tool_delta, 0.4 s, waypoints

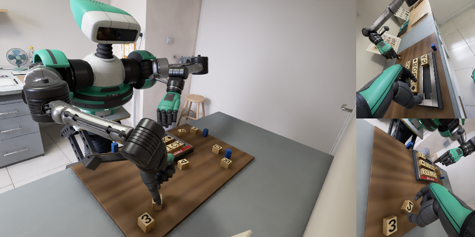R -12 376 380, 26 96 -4, -9 7 99, 23, tips 15 20 124, 15 73 126, 6 43 74, -10 40 66, -22 39 59. L -17 350 688, 6 100 -4, 31 2 95, 22, tips 15 -21 124, 15 -73 125, 7 -44 74, -10 -40 66, -22 -39 58. Base. Camera 429, 4 41 91, 99 -10 0

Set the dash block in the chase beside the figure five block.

R501500501500500500499t500500500i500500500m500500500r500500500l500500500 L466551501500500582500t500500500i500501500m500500500r500500500l501500501 B500500500
